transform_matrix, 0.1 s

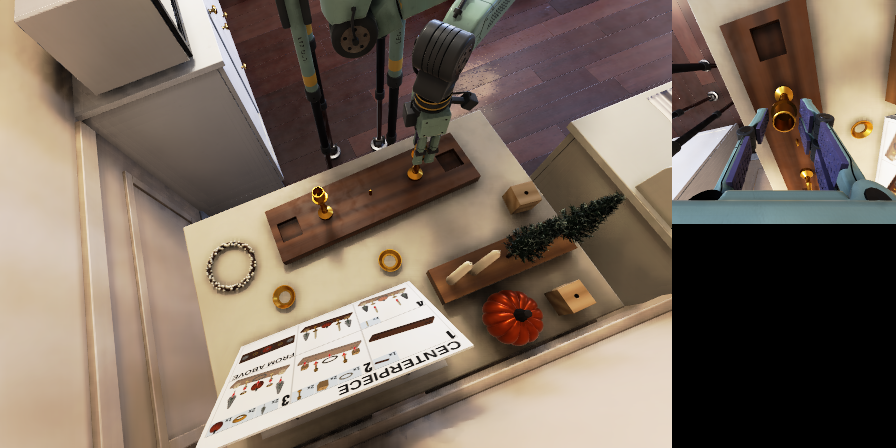R 538 106 149, 0 0 -100, 100 0 0, 39. Base. Camera 932 -61 754, -37 -6 -93, 12 99 -12
matrix: -0.005 1.000 0.003 0.538 1.000 0.005 0.003 0.106 0.003 0.003 -1.000 0.149; gripper: 0.039
base: 0.000 0.000 0.000

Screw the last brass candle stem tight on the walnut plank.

matrix: -0.468 0.884 0.000 0.538 0.884 0.468 0.005 0.107 0.004 0.002 -1.000 0.149
